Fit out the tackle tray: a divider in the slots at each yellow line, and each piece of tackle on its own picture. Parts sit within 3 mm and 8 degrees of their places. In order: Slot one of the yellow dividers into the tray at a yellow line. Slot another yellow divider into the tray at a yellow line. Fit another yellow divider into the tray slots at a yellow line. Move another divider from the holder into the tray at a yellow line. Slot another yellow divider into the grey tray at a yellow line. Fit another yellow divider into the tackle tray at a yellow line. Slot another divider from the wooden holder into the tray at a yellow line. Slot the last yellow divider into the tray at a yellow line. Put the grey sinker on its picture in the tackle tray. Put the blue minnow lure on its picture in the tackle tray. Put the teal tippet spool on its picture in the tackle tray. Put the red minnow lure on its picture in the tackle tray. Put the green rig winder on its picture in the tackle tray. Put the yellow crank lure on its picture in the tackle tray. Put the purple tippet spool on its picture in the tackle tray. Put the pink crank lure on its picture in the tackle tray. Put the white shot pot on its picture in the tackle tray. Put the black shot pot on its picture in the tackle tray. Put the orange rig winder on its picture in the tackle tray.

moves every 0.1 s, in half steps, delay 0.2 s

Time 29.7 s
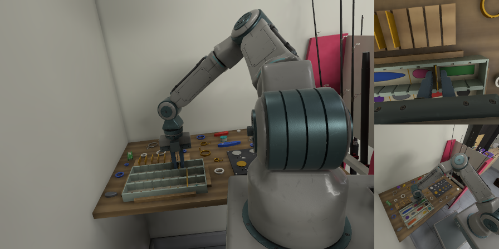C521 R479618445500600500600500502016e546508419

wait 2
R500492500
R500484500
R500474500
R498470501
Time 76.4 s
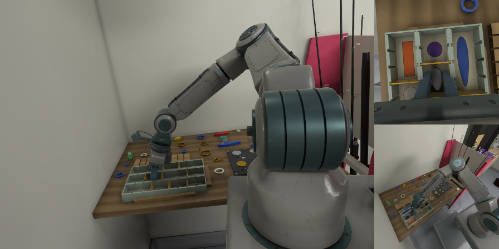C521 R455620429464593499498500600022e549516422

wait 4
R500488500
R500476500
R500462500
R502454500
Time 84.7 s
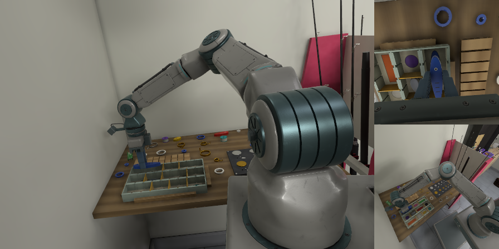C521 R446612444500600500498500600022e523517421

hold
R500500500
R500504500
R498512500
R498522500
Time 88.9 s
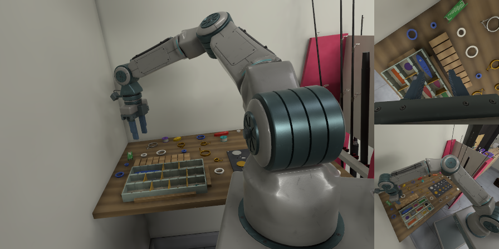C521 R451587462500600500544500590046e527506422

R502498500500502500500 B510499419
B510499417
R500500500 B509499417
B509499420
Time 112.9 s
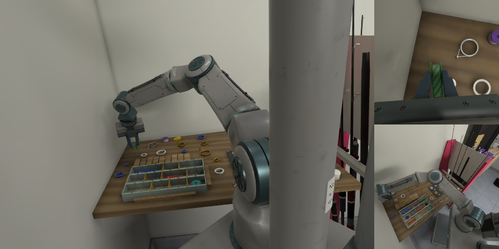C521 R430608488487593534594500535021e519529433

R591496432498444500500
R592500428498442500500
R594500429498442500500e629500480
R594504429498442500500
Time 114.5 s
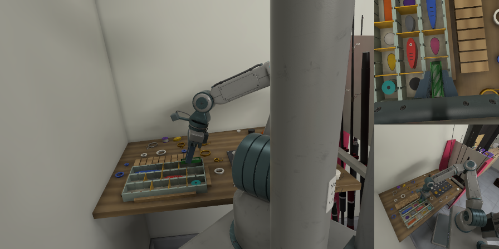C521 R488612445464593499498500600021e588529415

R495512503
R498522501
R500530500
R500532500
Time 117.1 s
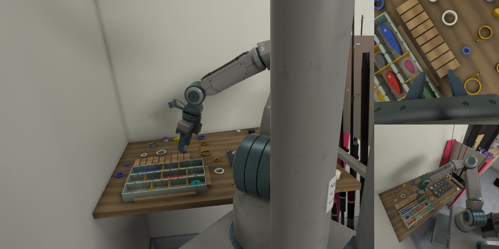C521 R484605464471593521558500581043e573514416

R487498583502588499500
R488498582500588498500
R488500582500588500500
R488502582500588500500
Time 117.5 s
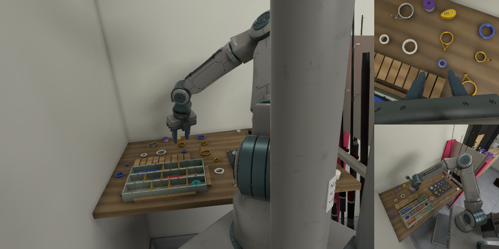C521 R481605479487593533593500538043e558509419

R488504580502588500500e421550542
R487510577502588499500e432578551
R490518574500588498500e426592550
R488522571500586500500
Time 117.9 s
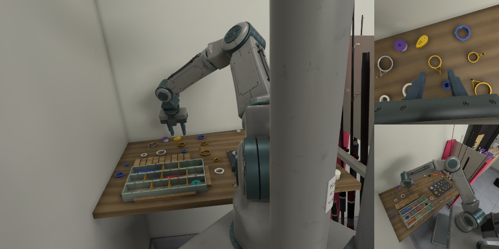C521 R478605496508593535597500475043e540514426

R488522565500578500500
R490520557500568498500
R492518539500548498500
R495514521502530500500
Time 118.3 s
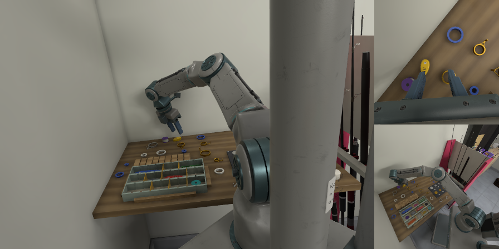C521 R475609513528593522562500421043e517538436

R500506510502514500500
hold
hold
hold
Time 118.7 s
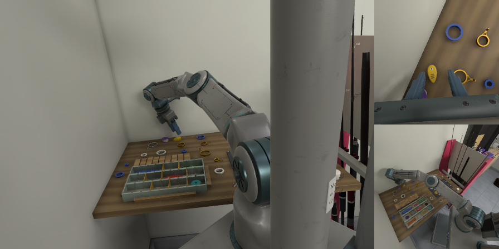C521 R474611516531593518550500413043e510545436

R505512505500496500509
R506526510500494500500
R506540510500494500500
R505544505
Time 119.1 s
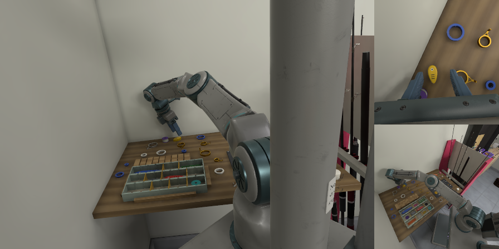C521 R475613516531593519552500414052e510545436

R501534502
R500520500
hold
hold
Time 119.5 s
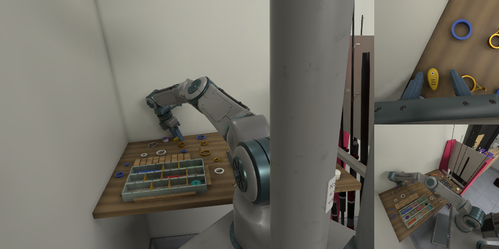C521 R476621517530593519553500415052e510550437

R502500500
R500500500500500500466
R500500500
hold
hold
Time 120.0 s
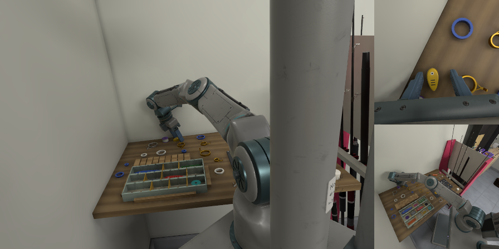C521 R476621517530593519553500415031e510550437

hold
R500500500500500500495
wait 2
R500488500
R500474500
R500460500
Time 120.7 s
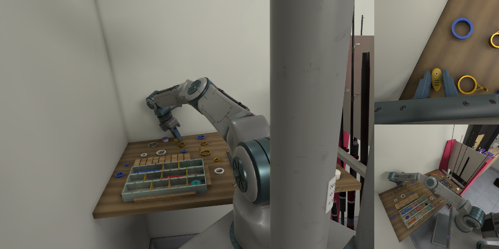C521 R476620517530593519553500415022e510550437

R501454496500498500500
R501450486500488500500
R501454471500476500500
R500466451500458500500
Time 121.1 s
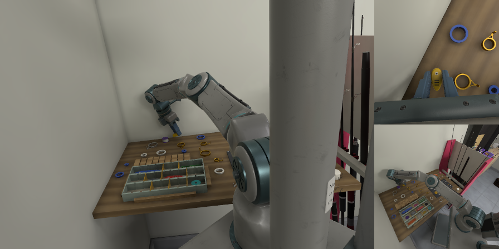C521 R476612517530593520555500416022e511546436

R500478432498446500500
R502486416498436501500
R499494403498424501500
R500498393498416500500
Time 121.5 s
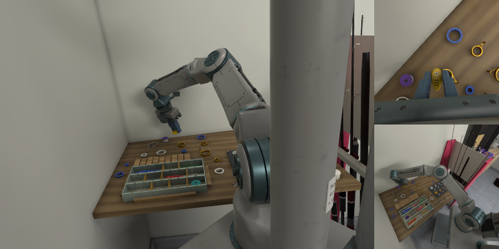C521 R476606503521593530582500443022e530526432

R499498386498412500500
R498500384498412501500
R498500384498412501500
R498500384498412500500
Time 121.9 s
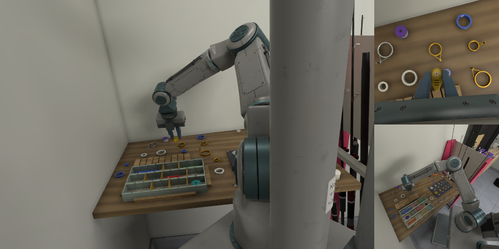C521 R476605480500593536600500502022e548513424

R498500384500412500500
R498502382500412502500
R499506380498412501500
R499512380498412500500
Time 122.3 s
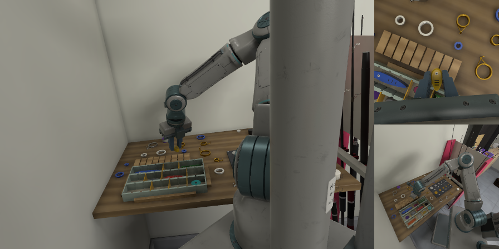C521 R476606455478593529579499561022e564509416

R501516381498412500500
R502518385498416500500
R503520396500424500500
R502520416500438502500
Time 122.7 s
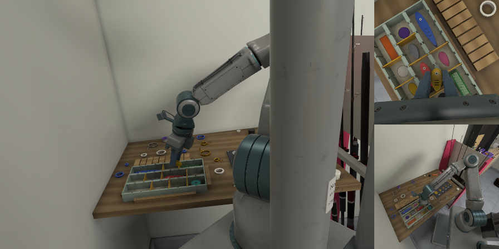C521 R477608433467593513535499594022e573512414

R502516443498458501500
R501508469498478500500
R499502487
R499500498500498500500
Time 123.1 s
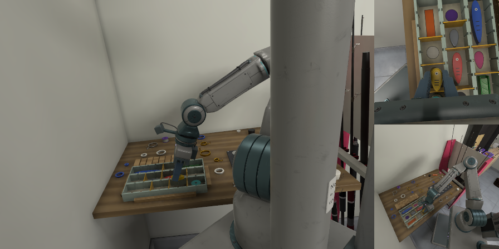C521 R478612417464593499496500600022e579519416

hold
hold
R500506500500500500500
R500512500
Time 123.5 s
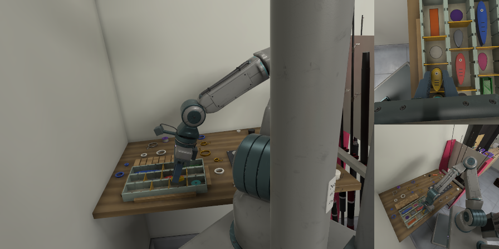C521 R478612416464593498495500600022e579519416

R500524500
R500532500e494520515
R500532500
R500526500
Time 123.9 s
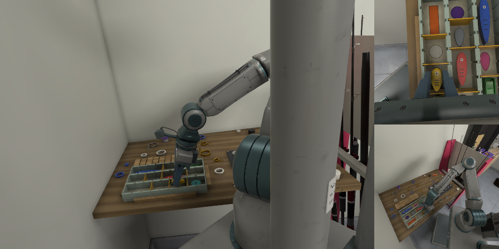C521 R478615416464593498495500600022e578520417

R500518498
R500510500500500500510
R500504500500500500503
hold
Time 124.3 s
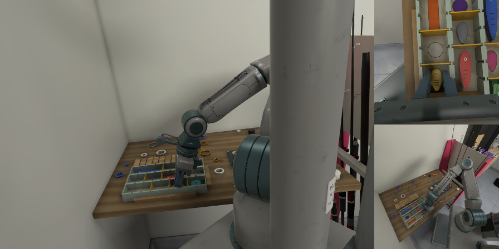C521 R478620416464593498495500600022e577524420

hold
hold
hold
hold
hold
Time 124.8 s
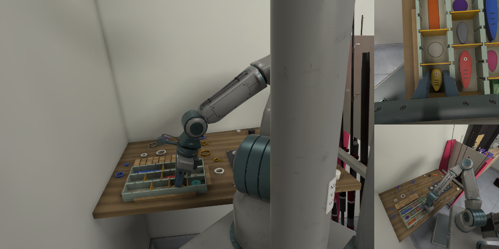C521 R478621416464593498495500600025e577524420

hold
R500488500
R500474500
R500462500
R500454502
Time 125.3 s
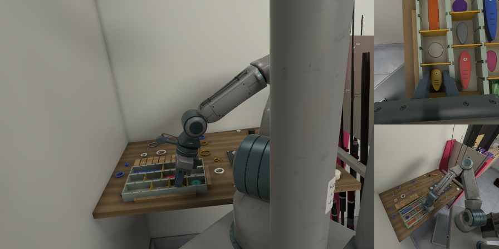C521 R478618416464593498495500600025e577523419

R498450516500504500500
R493452535500508500500
R487462569500516500500
R481474594500524500521
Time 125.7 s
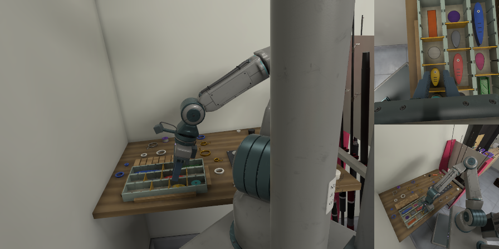C521 R477608420464593499498500600025e579518415

R479486610500528500500e476512523
R479496616500530500500e470518530
R479500618500530500500e466518531
R479502618500530500500
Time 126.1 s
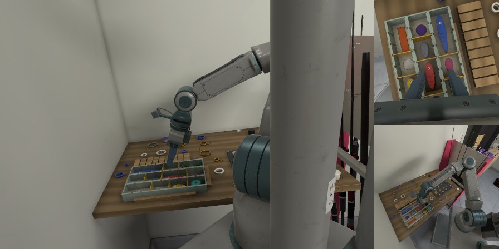C521 R473605438465593505514500599046e576519417

R479502618502530500500
R479500618502530500500
R477500618502532500500
R479502618500532498500
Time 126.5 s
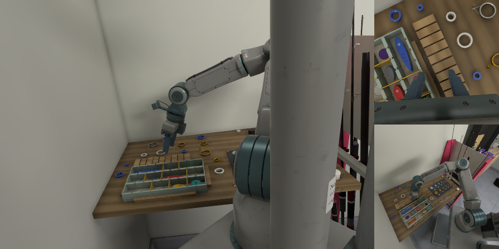C521 R468605466466593513537500593046e566524425

R479506618500530498500
R479510618502530500500
R479514618502530500500
R479518616502530499500
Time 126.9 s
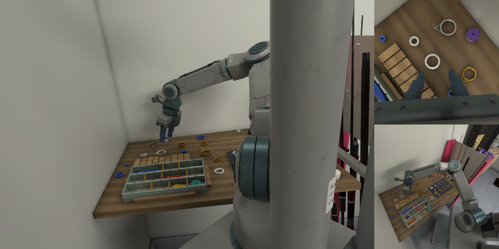C521 R464605488470594519555501584046e556528430

R480522606502528499500
R486522591502524500500
R490518565502518500500
R494512542502510499500
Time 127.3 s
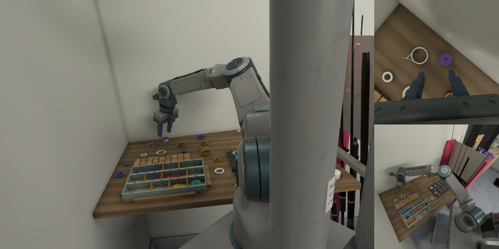C521 R460609511475594525571500571046e540538437

R495506519502504499500
hold
hold
hold
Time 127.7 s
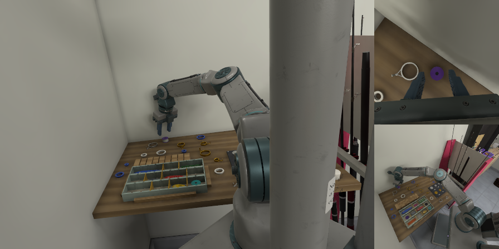C521 R458611519477593527575500566046e531544438

R500512500
R500524500500500500497
R498536500
R498538500500500500497
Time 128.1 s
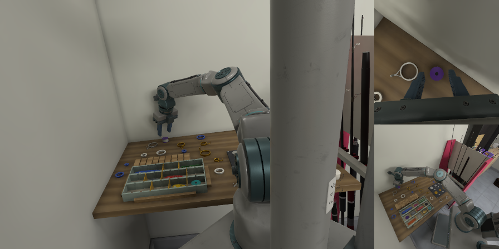C521 R458613519477593527575500566043e531546439

R500532500
R500520500
hold
hold
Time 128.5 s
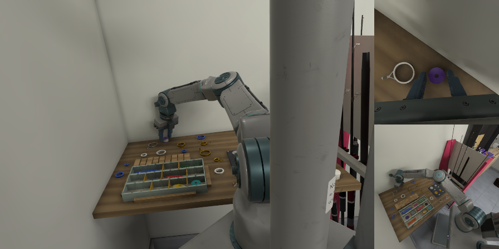C521 R458620519477593527575500566040e531548439

R500500500500500500497
R500500500500500500496
R500500500500500500497
hold
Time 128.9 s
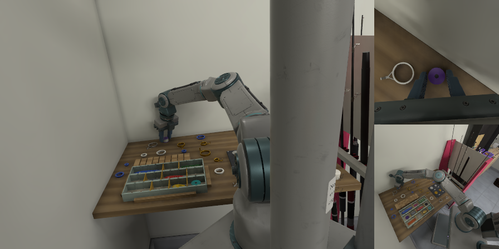C521 R458620519477593527575500566036e531549439

R500498500500500500497
hold
R500500500500500500497
hold
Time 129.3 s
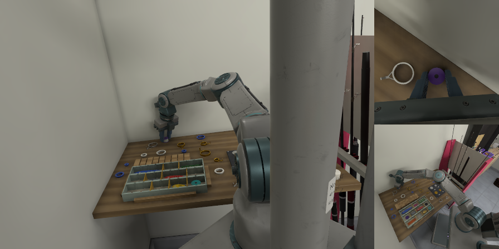C521 R458620519477593527575500566031e531549439

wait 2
R500488500
R500474500
R500458500
R501452496
R498452485500504500500
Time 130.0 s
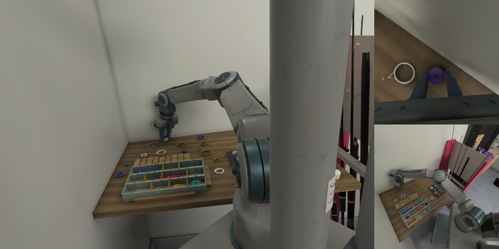C521 R458618519477593527575500566031e531548439

R492456465500508500500
R485466435500516500500
R483476409500522500500
R480488392500524500500
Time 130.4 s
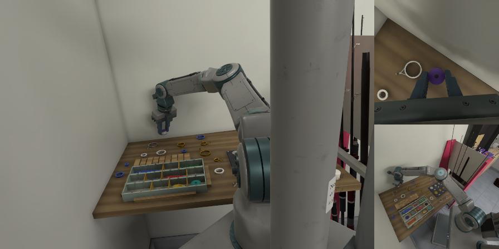C521 R457607514478593528578500563031e534537436

R479496386500524500500
R478500383500526500500
R476500383500526500500
R476500383498526500500
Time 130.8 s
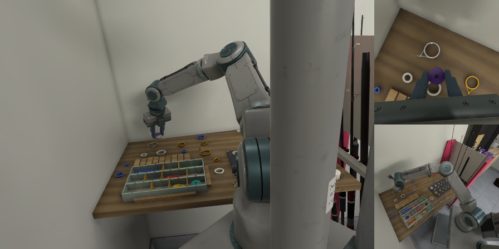C521 R453605491483593532588500548031e535520430

R478500383498528501500
R478502383500528502500
R478506383500526500500
R478514383498526500500
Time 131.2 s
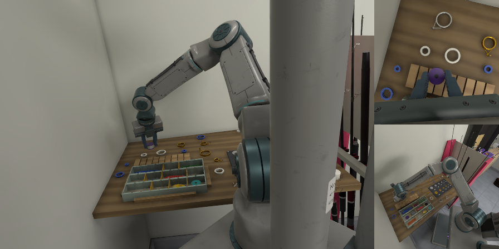C521 R448605466489593535595500530031e529508422

R479518386498526500500e457494489
R480520396500524500500e462510503
R483520411500520500500
R487516435500514500500
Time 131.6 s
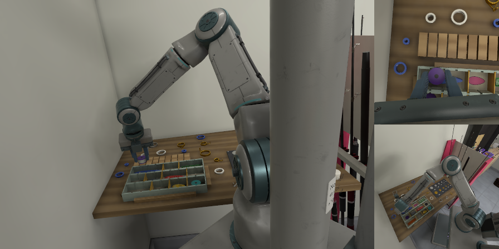C521 R445608445495593536599500514031e521505419

R492510459498510500500
R496506483
hold
hold
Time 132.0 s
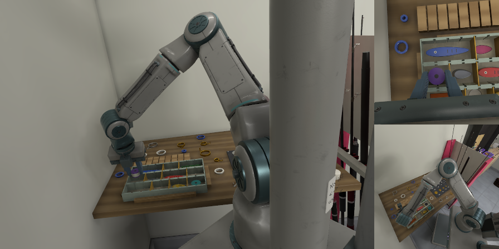C521 R442611430499593536600500502031e514506418

hold
R502504500
R501512502
R501522502e500524518
R500530500e501540529
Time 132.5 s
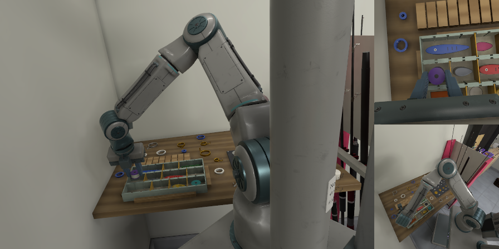C521 R442612430499593536600500502031e514506419

R500532500e498538524
R500528500
R500518500
R500510500500500500503
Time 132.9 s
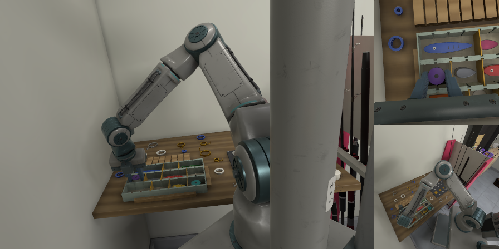C521 R442617430499593535600500502031e514512423

hold
hold
hold
R500488500
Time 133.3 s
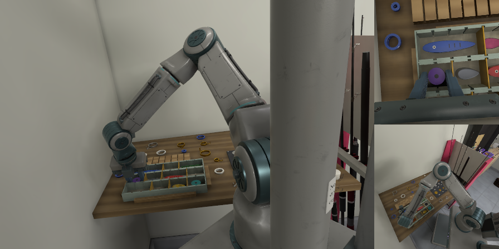C521 R442620430499593536600500502034e513514424

R500476500
R500462498
R504454501
R515452508
